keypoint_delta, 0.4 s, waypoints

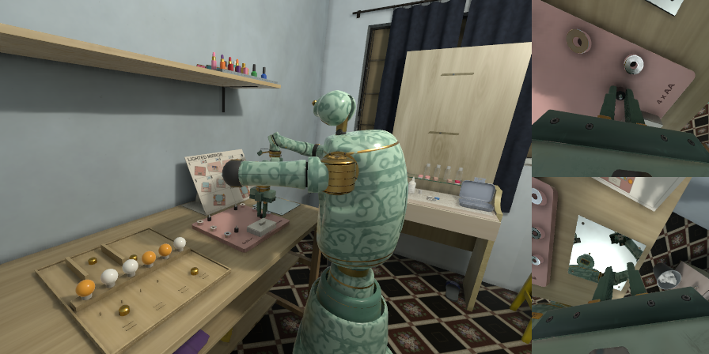R 60 358 1335, 0 100 0, -1 0 100, 25. L 3 459 1051, 0 100 -1, 89 0 -45, 16. Base. Camera 500, 1 26 97, 100 -5 0

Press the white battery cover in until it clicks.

R500500500 L500505500495501503506501497 B500500500
